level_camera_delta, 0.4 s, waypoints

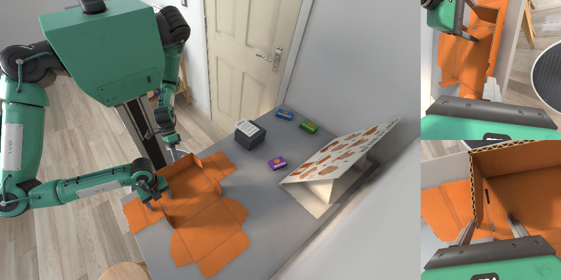R -247 761 327, 9 99 -13, 82 0 58, 76. L -198 718 512, 19 79 -59, -47 60 65, 0. Base. Camera 1557, -4 75 66, 100 5 0

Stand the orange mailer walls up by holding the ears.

R497511505474499481499 L510493484510501507500 B500500500
